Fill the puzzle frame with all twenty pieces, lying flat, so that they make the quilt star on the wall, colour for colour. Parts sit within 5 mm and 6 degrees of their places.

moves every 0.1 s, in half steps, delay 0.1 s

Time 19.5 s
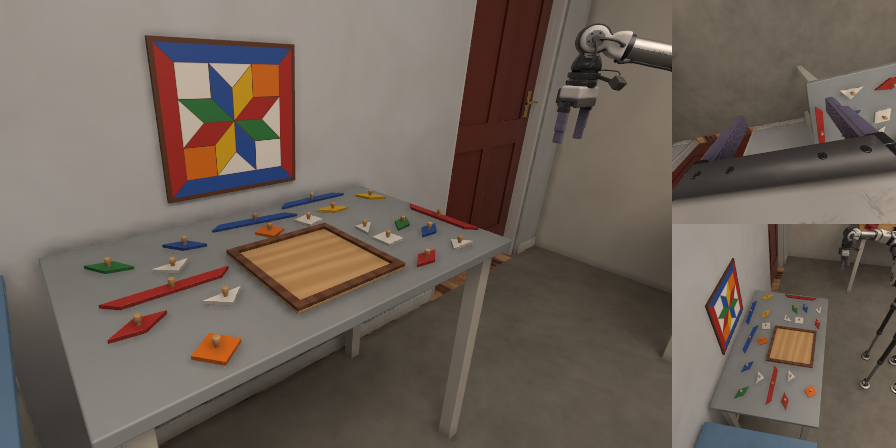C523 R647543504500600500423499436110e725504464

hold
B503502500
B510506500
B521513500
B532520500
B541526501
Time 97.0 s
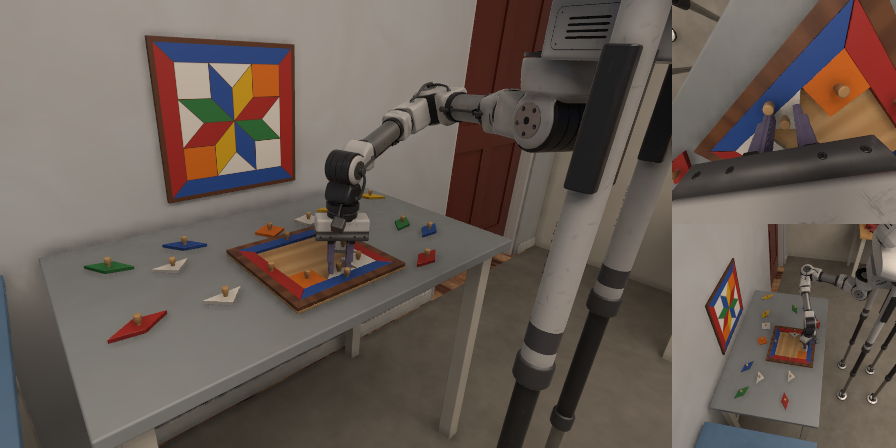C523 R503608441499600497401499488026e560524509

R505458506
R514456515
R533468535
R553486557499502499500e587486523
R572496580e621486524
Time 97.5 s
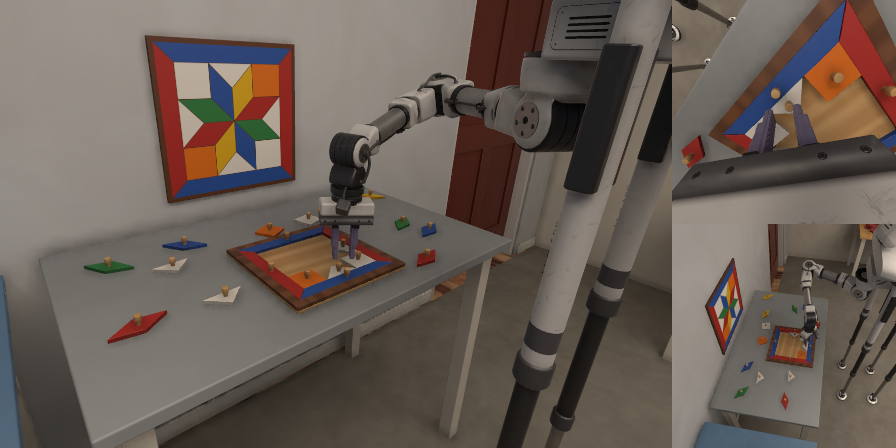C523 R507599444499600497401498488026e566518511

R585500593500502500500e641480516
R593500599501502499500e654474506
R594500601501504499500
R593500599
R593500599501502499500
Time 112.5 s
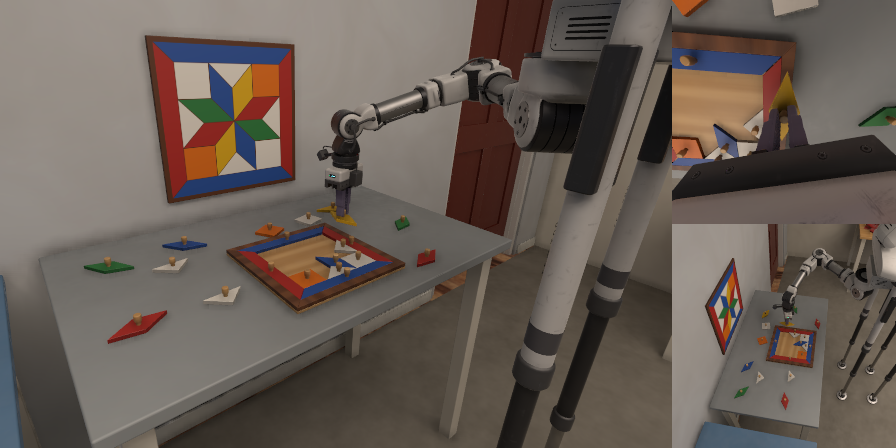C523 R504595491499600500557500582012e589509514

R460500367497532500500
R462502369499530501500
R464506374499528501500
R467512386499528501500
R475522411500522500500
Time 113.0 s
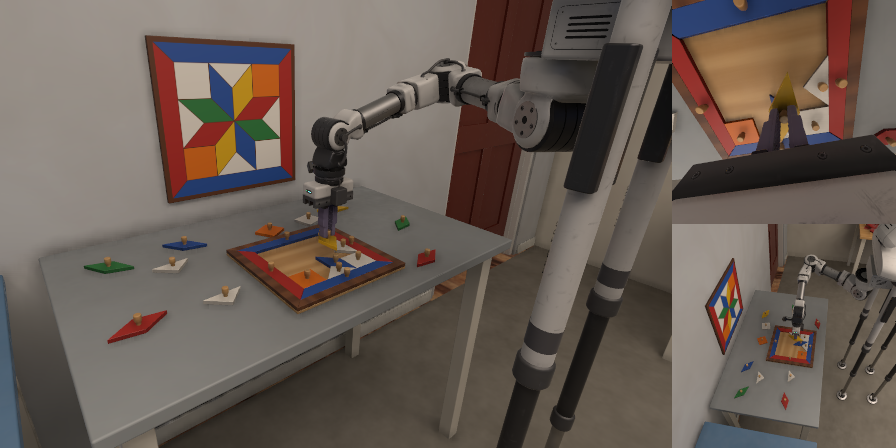C523 R495595458499600499576501565012e567510511

R484532439500514500500
R493532469500508500500
R496526487
R499516499
R500508500
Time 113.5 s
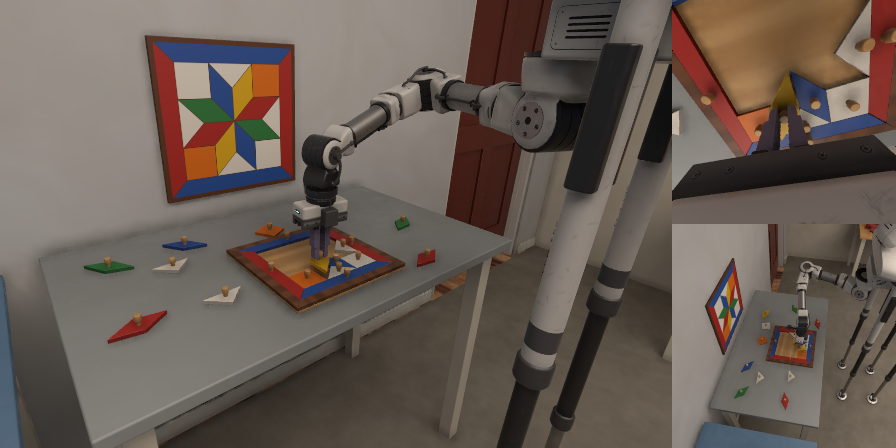C523 R492602447499600500582501557012e554515507

hold
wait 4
R501504501
R501506501
R501508501499502499500
R501510501
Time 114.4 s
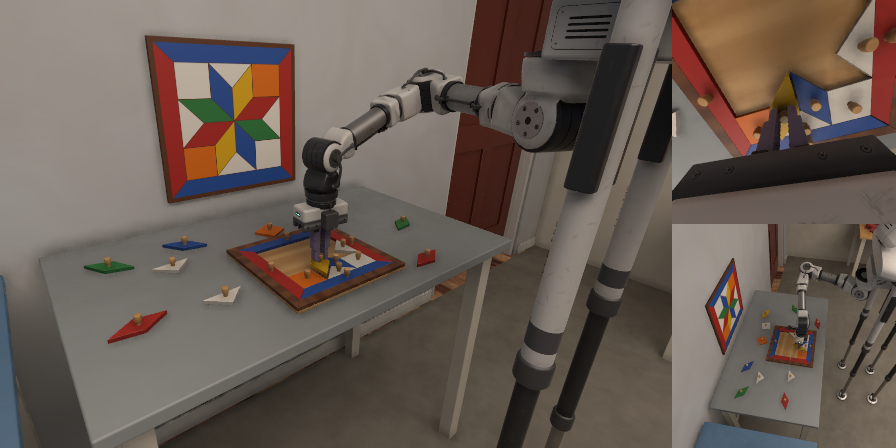C523 R492603447499600500582501557012e554516507

R501512499
R502512496
R502510496
R501506499
R500502500
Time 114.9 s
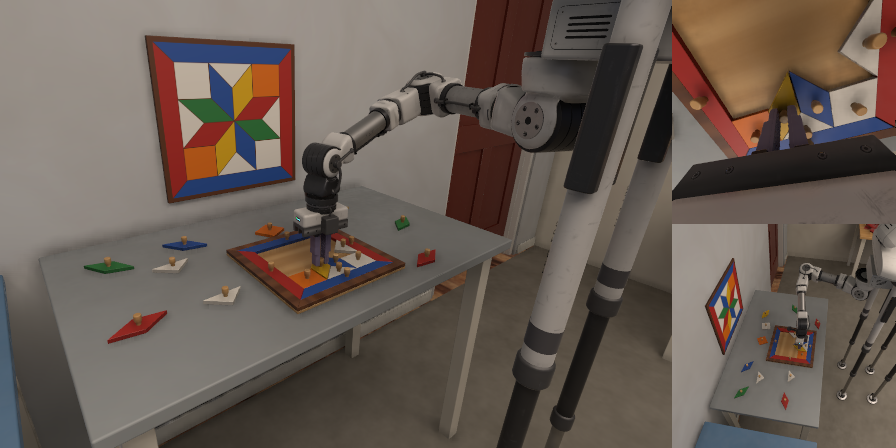C523 R493606447500600499583500556012e554518507

hold
hold
R500500500500500500514
hold
hold
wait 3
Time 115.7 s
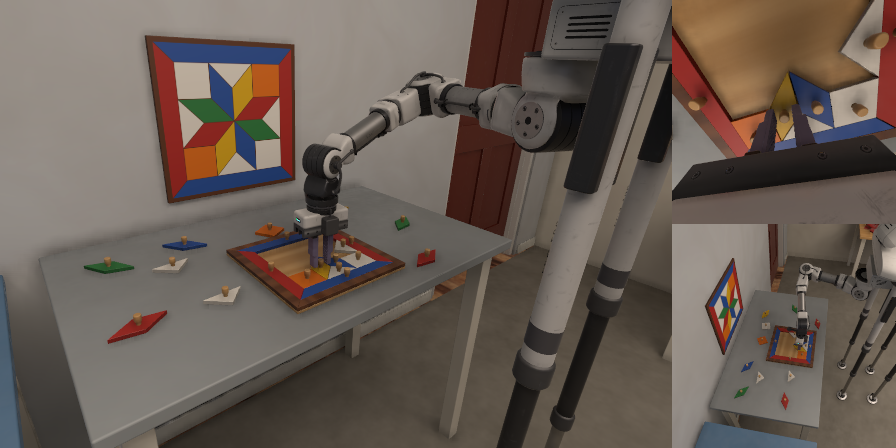C523 R493606447500600499583501556026e554518507

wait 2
R500490500
R500478500
R501470504500498500500
R508470512500496500500
R516482523500490500500
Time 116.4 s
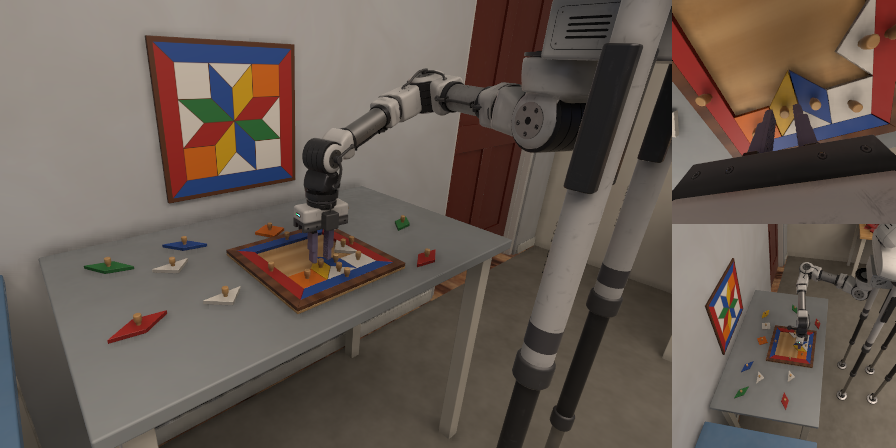C523 R493603447500600499582501557026e555516507

R522496532500488500500
R519502529500490500500
R512502519500494500500
hold
hold
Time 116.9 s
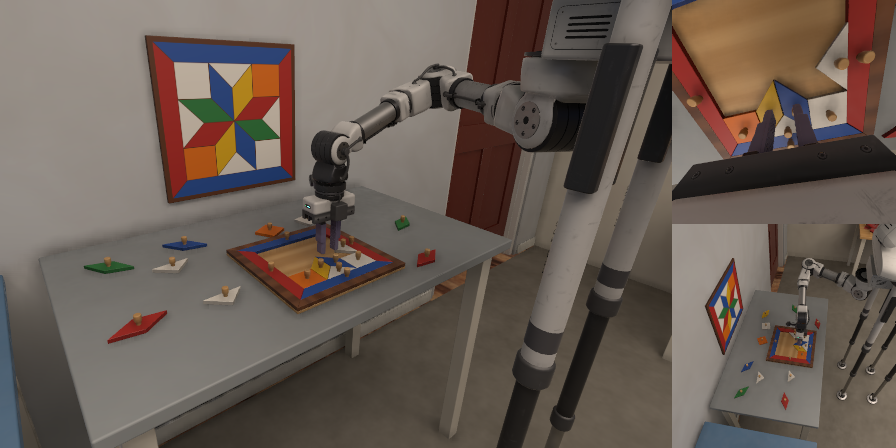C523 R497601453500600499578501563026e562513510

R500500500
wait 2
B500503500
B500508500
B501515500
B502521500
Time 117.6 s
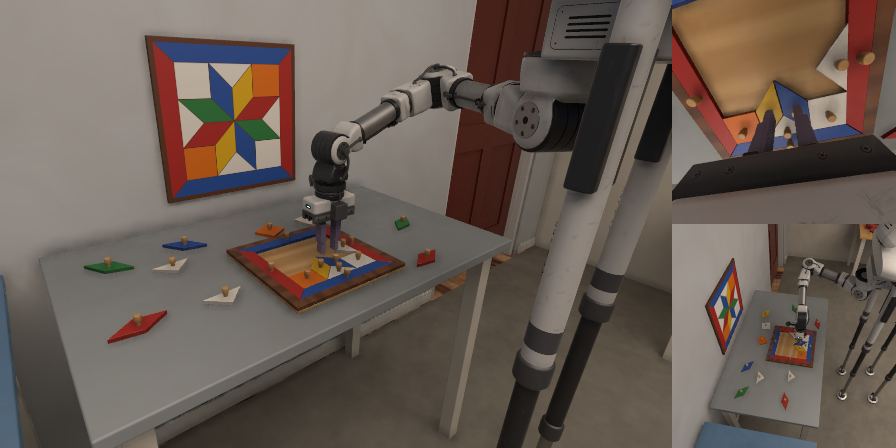C523 R496601453500600499578501563026e561513509

B503527500
B503532500
B503536499
B503539499
B504542500
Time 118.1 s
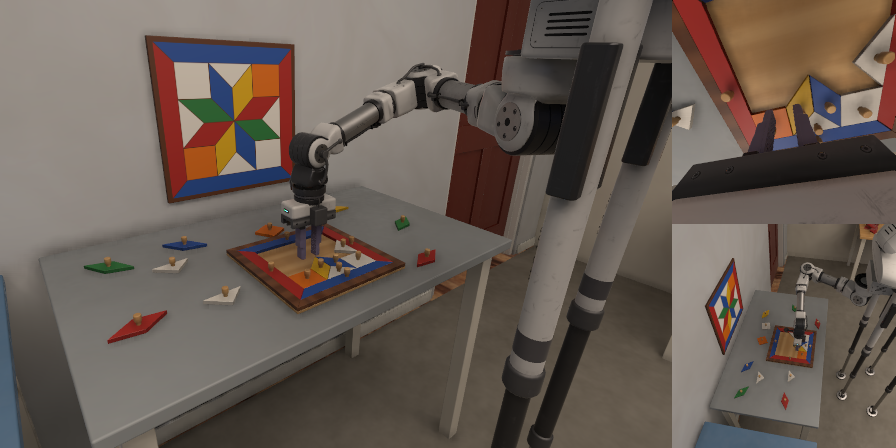C523 R485601445500600499578501563026e549513501

B504544500
B504544500
B504544499
B504542500
B504540500
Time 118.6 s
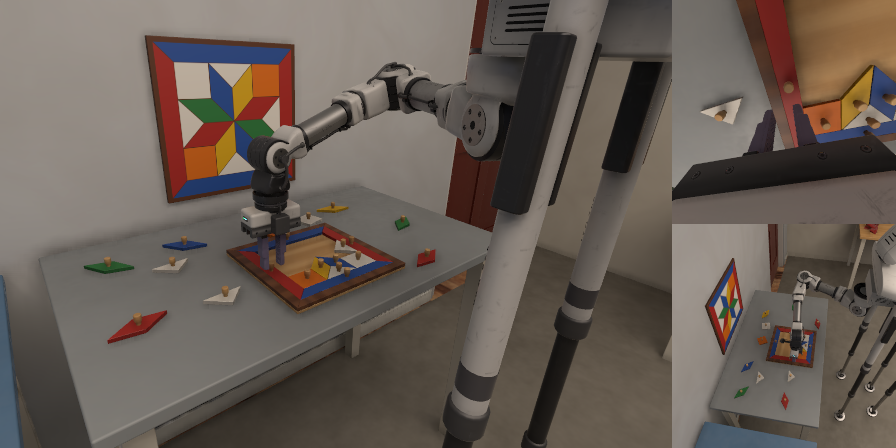C523 R466601432500600499578501563026e531513489

B504537500
B503534499
B502529499
B502523500
B502517500
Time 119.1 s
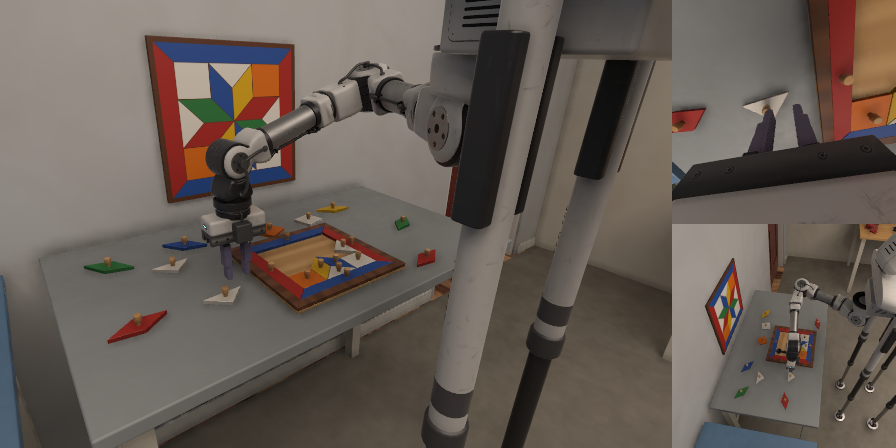C523 R451601422500600499578501563026e516513478

B501511500
B500505500
hold
hold
hold
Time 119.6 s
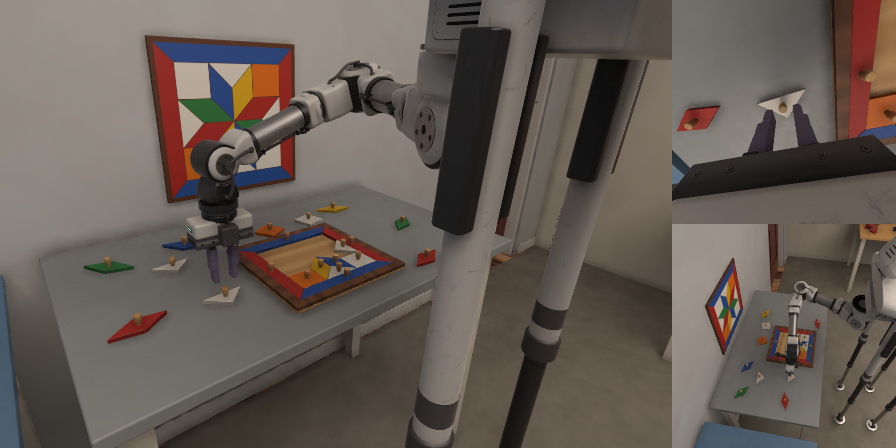C523 R447601419500600499578501563026e512513475

hold
hold
R497512497
R496524496
R497532497500498500500
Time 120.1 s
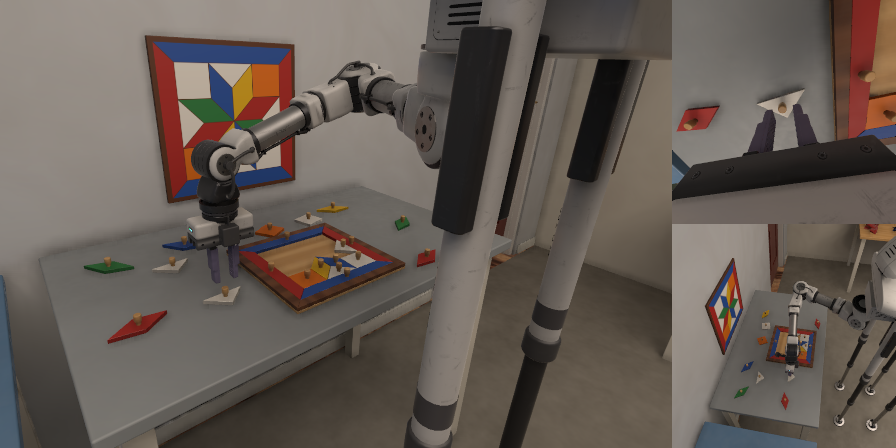C523 R447601419500600499578501563026e512514475

R499530499
R500524500
R500516500
R500508500
R500502500
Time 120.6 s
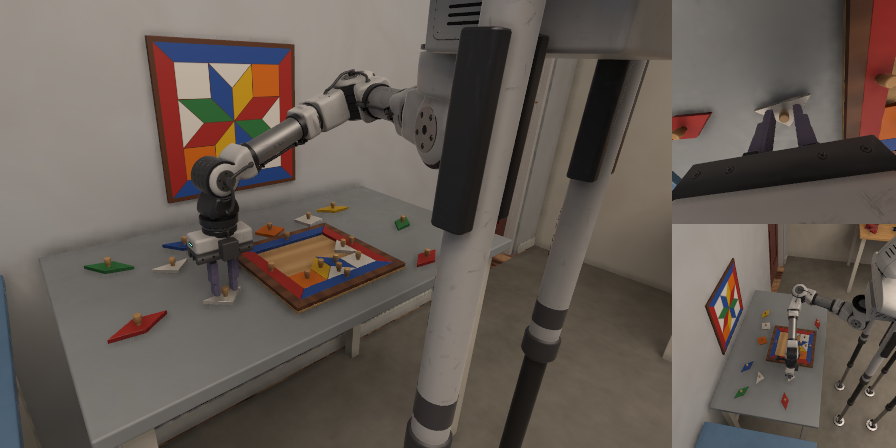C523 R446608418500600499577501563026e510518475

hold
R500500500500500500474
R500500500
hold
hold
hold
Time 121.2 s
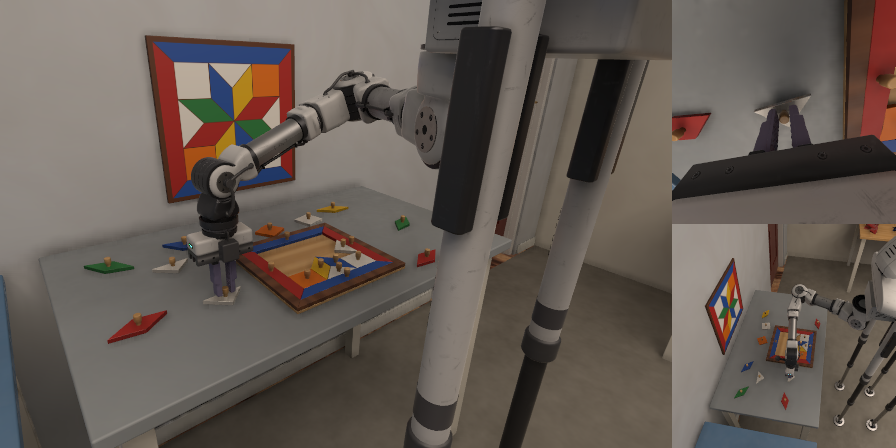C523 R446608418500600499577501563013e510518475

hold
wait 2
R500490500
R501478501
R507462513
R515452533500502500500
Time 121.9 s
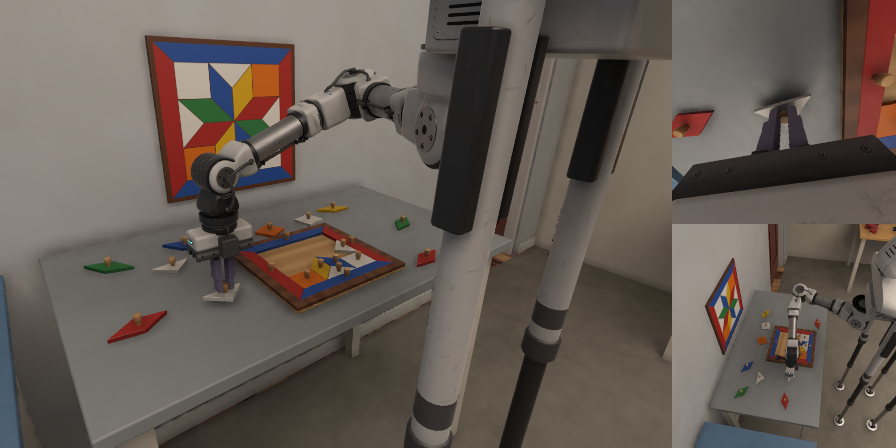C523 R447606419500600499577501563012e510517475

R529448563499504499500
R544452591
R554466614499504499500
R560480622499504499500
R561490626497504497500
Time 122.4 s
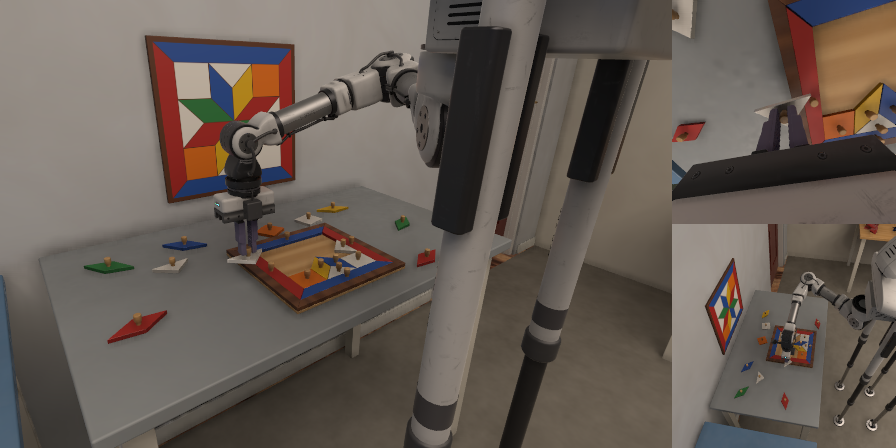C523 R456595439500600498579501561012e529508479

R561498626497504497500
R558506624
R556514615500504497500
R545524592
R533532565
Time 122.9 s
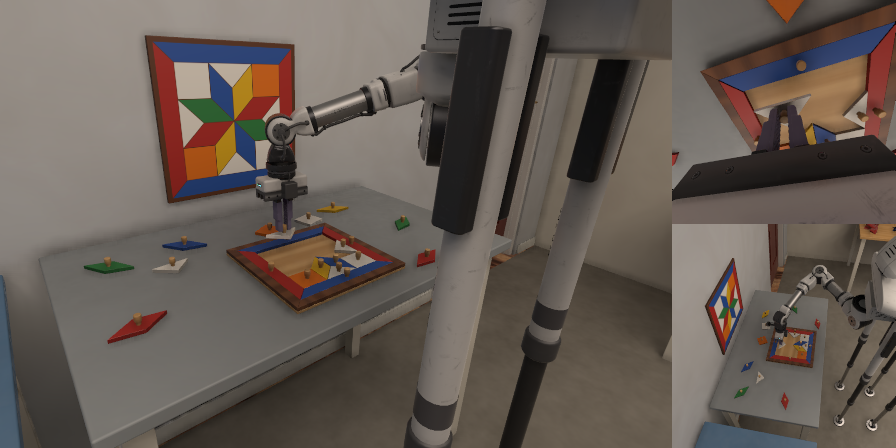C523 R471596470502600496581501558012e553507479

R516532534500502500500
R505528511
R500518503
R500508500
R500502500
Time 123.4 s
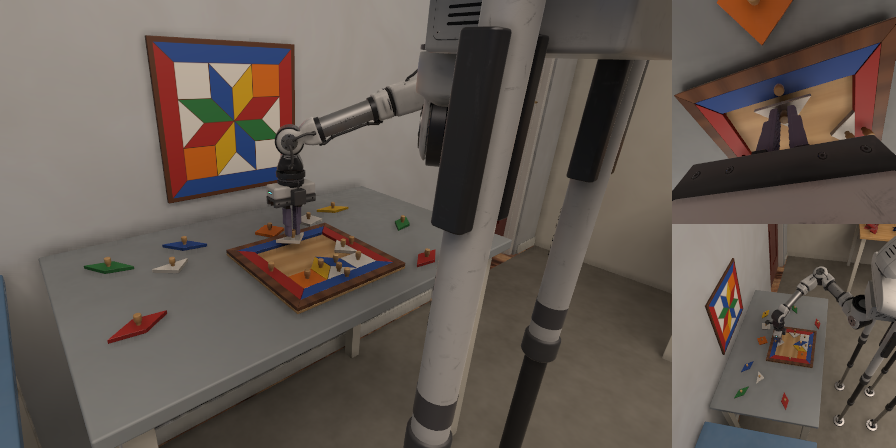C523 R473602476502600496582501558012e557511479

hold
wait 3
R501502501501500501500
R501506504
R501508504501500501500
R500508503
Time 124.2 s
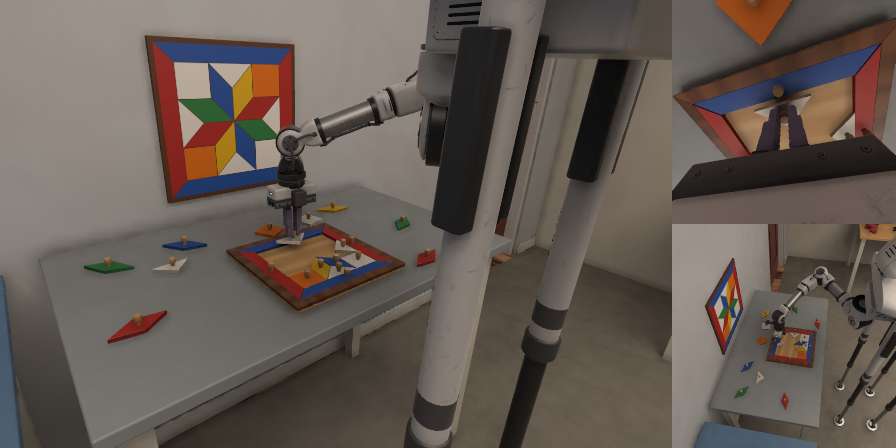C523 R474603477501600497582501558012e557511479

R500508500
R500508500
R499510501
R497512506
R497510503
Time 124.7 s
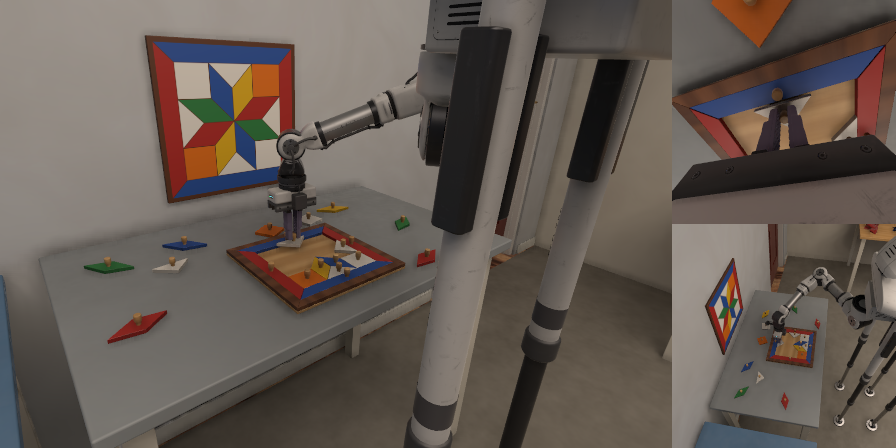C523 R474605477501600497582501558012e557512479

R499506501
hold
R499502501
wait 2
R500502500501500501514
hold
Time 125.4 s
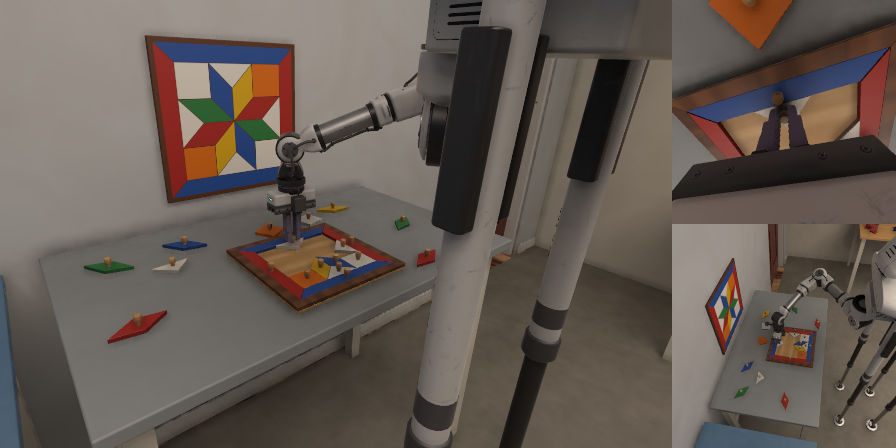C523 R473606477501600497582501558012e556513479

R499502501500500500500
hold
hold
R500500500
hold
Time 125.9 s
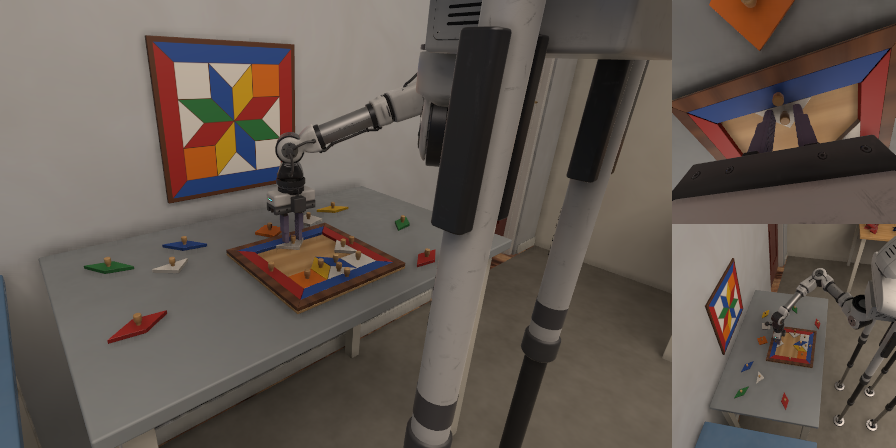C523 R473607478501600497582501558026e556513479

hold
hold
R500488500
R500474500e511492498
R496464504
R491464511
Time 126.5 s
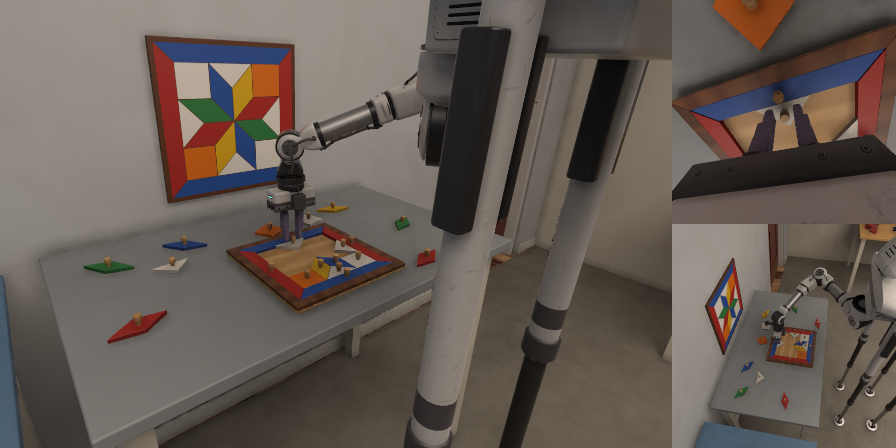C523 R473604478501600497582501558026e557512479

R478474529500498500500
R465488547501496501500
R448500565501494501500
R441504577503494500500
R441508577503494500500
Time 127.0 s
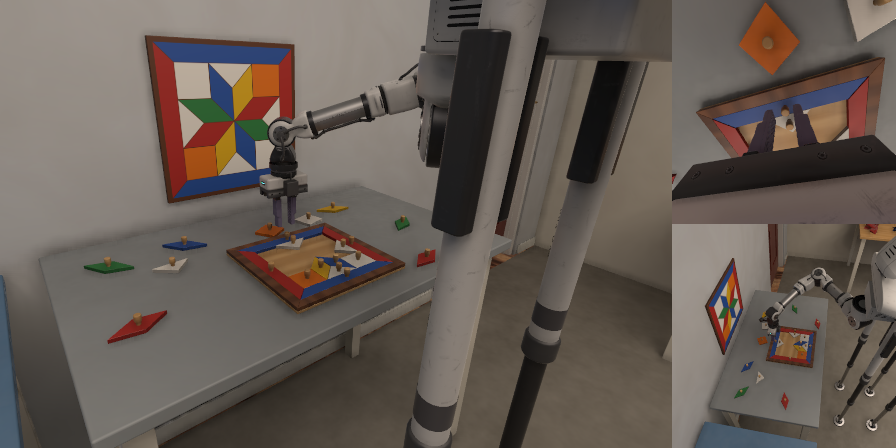C523 R466599487500600498580501560026e551512480

R448512568503494503500
R463512548503496503500
R476510530
R488506514
R496504504
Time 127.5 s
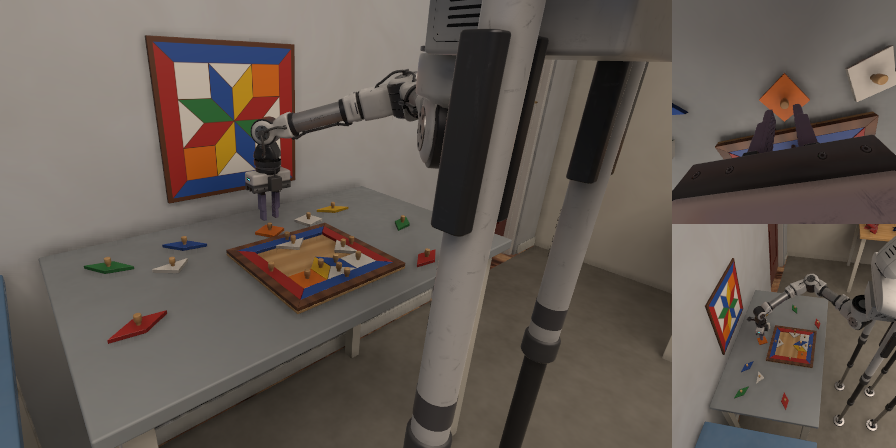C523 R455601501499600499578501563026e539517480

R500502500500498500500
hold
hold
R501508501
R504518502501500501500
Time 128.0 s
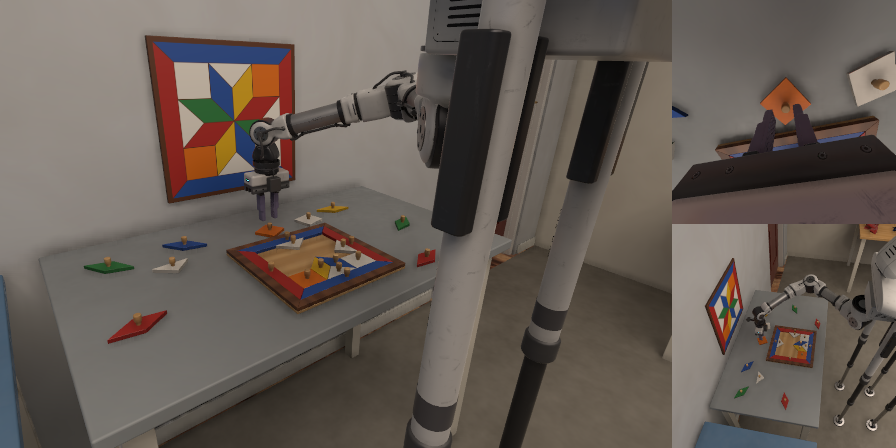C523 R454602502499600499577501564026e538518480

R504528502
R503528500
R500522500
R500514500
hold
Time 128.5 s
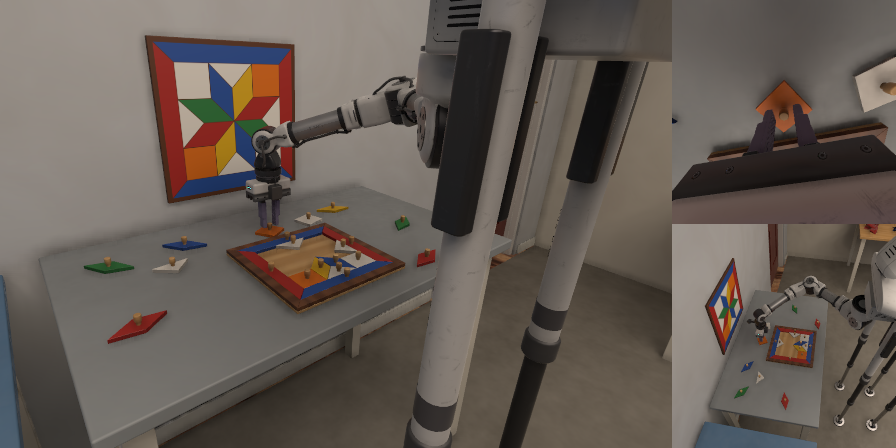C523 R455608502499600500577501564026e538520481

R500502500
R500500500500500500474
hold
R500500500
hold
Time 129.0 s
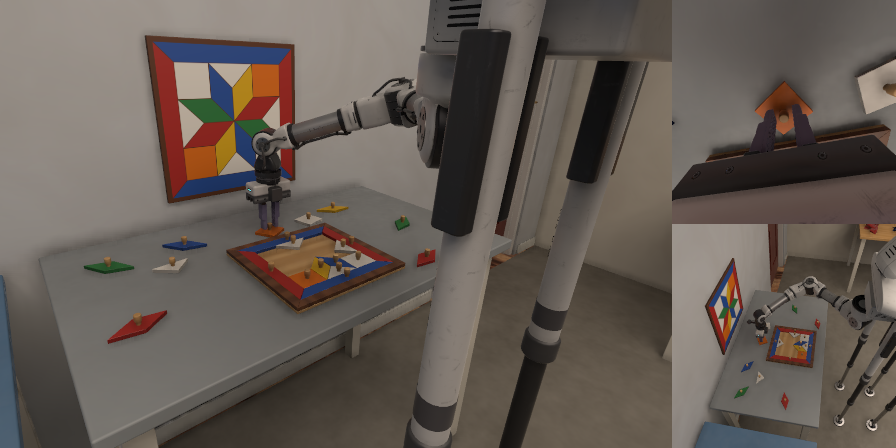C523 R455608502499600500577501564016e538521481

hold
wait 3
R500490500
R501478499
R510460496500504500500
R523450489500510500500
